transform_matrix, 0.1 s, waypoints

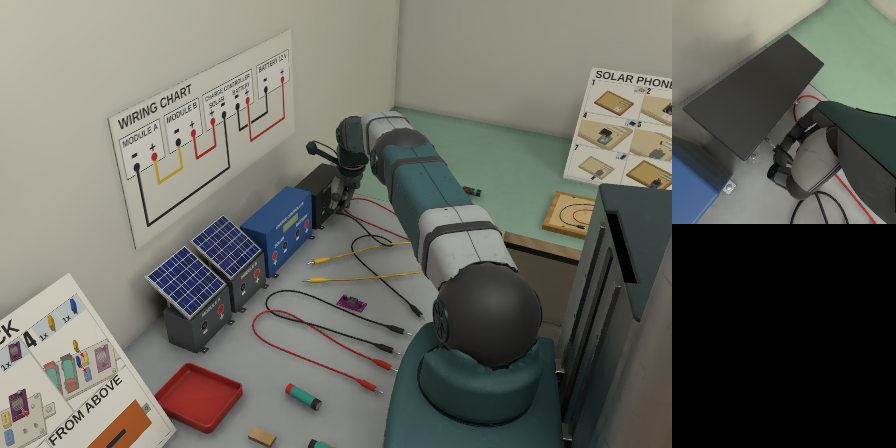R 383 -657 34, 25 35 -90, -13 -91 -39, 0, tips 20 35 106, 19 54 108, 6 45 63. Base. Camera 110 553 811, 18 -82 -54, -98 -22 0
matrix: 0.960 -0.131 0.245 0.383 -0.214 -0.911 0.352 -0.657 0.177 -0.390 -0.903 0.034; gripper: 0.000; thumb: 0.020 0.035 0.106; index: 0.019 0.054 0.108; middle: 0.006 0.045 0.063
base: 0.000 0.000 0.000

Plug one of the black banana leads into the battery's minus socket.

matrix: 0.961 -0.128 0.246 0.390 -0.211 -0.912 0.352 -0.659 0.179 -0.391 -0.903 0.034; thumb: 0.020 0.051 0.098; index: 0.023 0.038 0.095
